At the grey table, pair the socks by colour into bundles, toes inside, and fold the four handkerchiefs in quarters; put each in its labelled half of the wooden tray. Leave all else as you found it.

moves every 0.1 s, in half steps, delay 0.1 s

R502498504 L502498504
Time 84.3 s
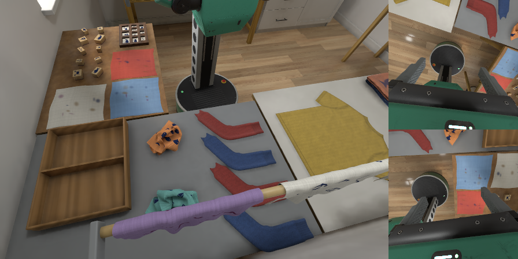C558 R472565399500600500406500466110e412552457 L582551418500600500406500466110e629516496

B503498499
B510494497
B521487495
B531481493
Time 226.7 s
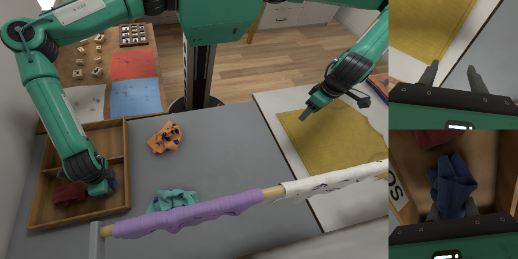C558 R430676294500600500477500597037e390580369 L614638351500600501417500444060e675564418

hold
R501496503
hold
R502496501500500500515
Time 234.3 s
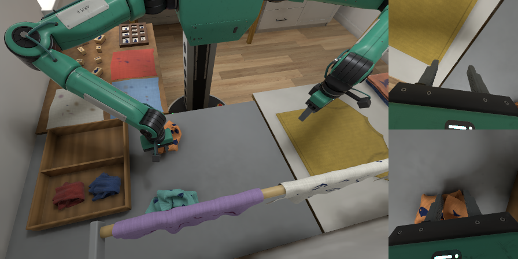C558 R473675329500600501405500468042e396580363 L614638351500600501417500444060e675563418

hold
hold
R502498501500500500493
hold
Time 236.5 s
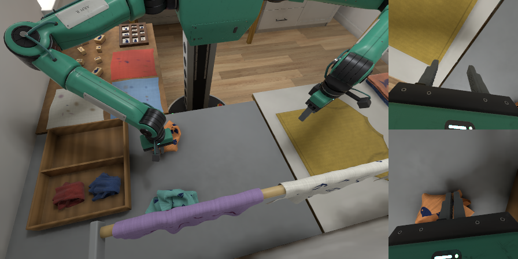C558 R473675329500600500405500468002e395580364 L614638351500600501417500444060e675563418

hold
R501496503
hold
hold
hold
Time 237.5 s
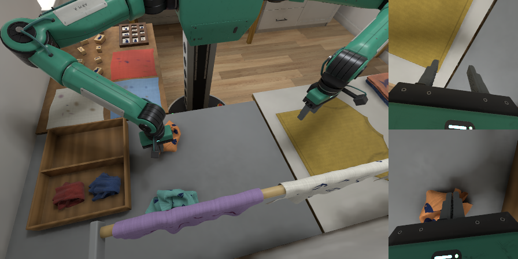C558 R473670329500600498405500469002e394578365 L614638352503600495412500452060e676563419

R508446503494508498500 L498502506480526494500
R511446502494508498500 L500504507482524495500
R511444502494510498500e497476501 L499504509482524495500
R513440502492512497500 L499504509479524495503e509502523
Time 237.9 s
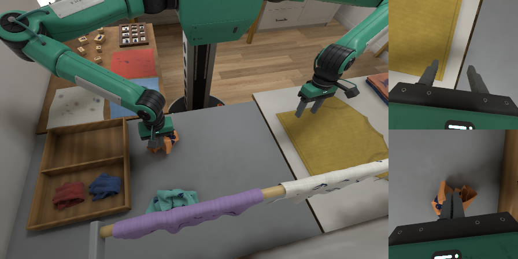C558 R475657329502600493403500475002e391575367 L613639353506597478404500473060e678564424

R518434502491514499500 L497504508478522497500
R522432503493516500500 L494506508480520498500
R527432499493520500500 L493508507480520498500
R531430497491522499500 L491508506478520500505
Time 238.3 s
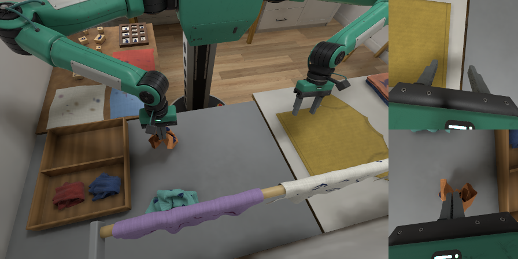C558 R479642329501599486401500487002e391570368 L612640355504592462401500490063e681566430

R534428499491522499500 L489508505478520500500
R536428501491524499500 L488508506478518500500
R536432498492524502500e536462469 L488506506479518502500
R536434498492524502500 L488508506479520502500
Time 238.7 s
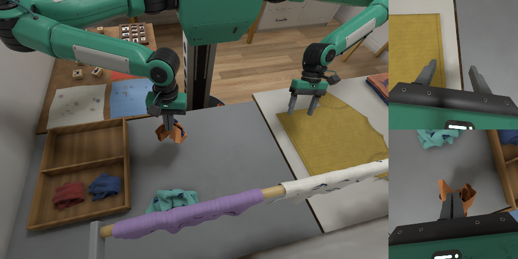C558 R487627329499598480400500505002e396564363 L610642356497585447400500505068e683570436

R537436499492522502500 L488508506479522502500
R534442499492520502500 L487506505481524504503
R532444500492520502500 L487504505482524505500
R532448500492520502500 L485502504484524506500
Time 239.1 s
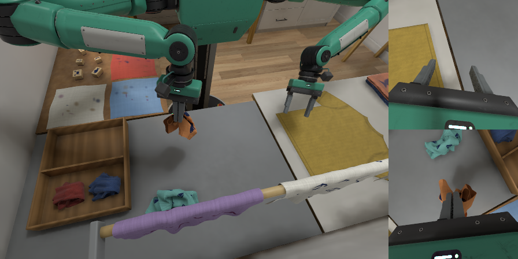C558 R494615328494597475402499520002e404556357 L607644356487577437402500520071e685574444

R532450500493518503500 L485502504484526506500
R532450500493518503500 L485502504484526506500
R533450498492518502500 L482504505485528507500
R532454500493518503500e549462482 L481504504484528509500
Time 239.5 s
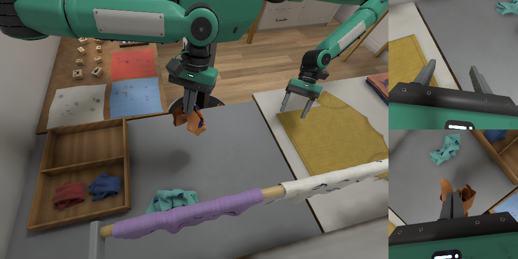C558 R501603328489595470406499534002e414550352 L604645357471567432408500539071e686576451

R532454500493518503500 L479502502484530509500
R532456500493518503500 L479502502487530508500
R533460498493518503500 L477502501489530509500
R534460499493518503500e556454492 L474502502489532509500
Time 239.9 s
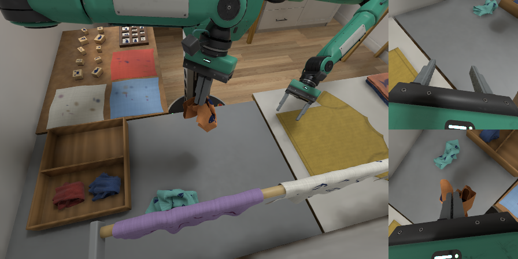C558 R510593328481593467413500549002e425542349 L599646357450556435421500561071e686576453

R534462499495518504500e558442501 L474500502490532510500
R530466502495516504500e550454501 L479498502490530510500
R516480501496510502500 L486498503495518507500
L493498503499506502500
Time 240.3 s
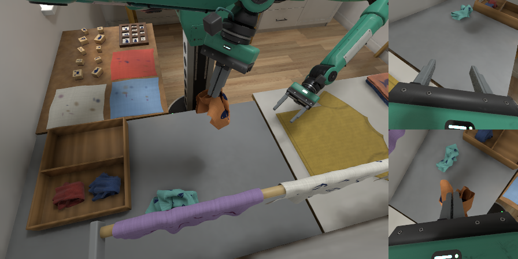C558 R517586328475591467419499558002e436531348 L595646357433548443435500576071e685570445

R496498502
L496498502
hold
hold
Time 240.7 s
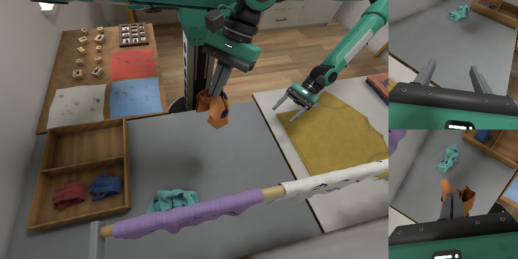C558 R517585328474591466420500560002e438530348 L595646357431547445437500578071e685569444

R497500501 L497498501
L496498499
R496500502
hold
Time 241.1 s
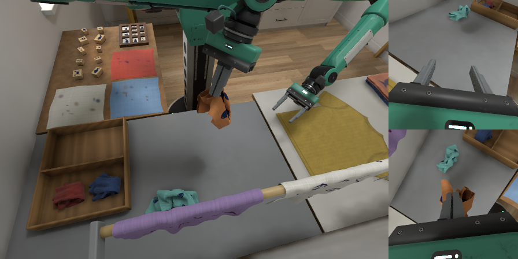C558 R517585327474591466420500560002e438530348 L594646357431547445437500578071e685569443

hold
hold
hold
hold
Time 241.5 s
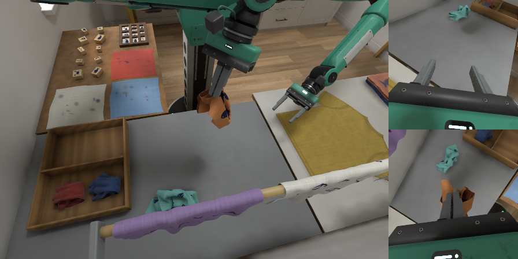C558 R517585327474591466420500560002e437530348 L594646357431547445437500578071e685569443

hold
hold
hold
hold
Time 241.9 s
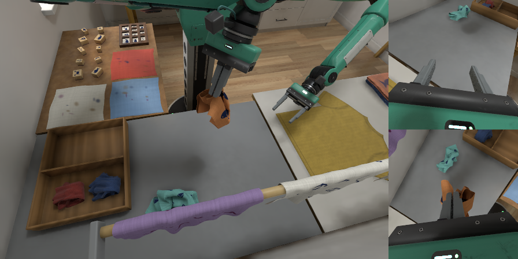C558 R517585327474591466420500560002e437530348 L594646357431547445437500578071e685569443

hold
hold
hold
hold
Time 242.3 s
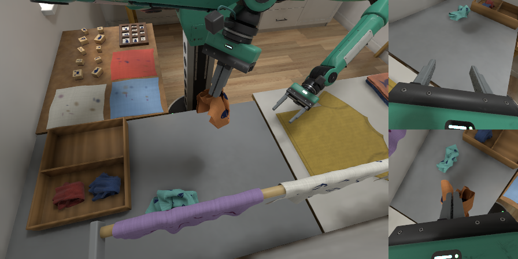C558 R517585327474591466420500560002e437530348 L594646357431547445437500578071e685569443

hold
hold
hold
hold
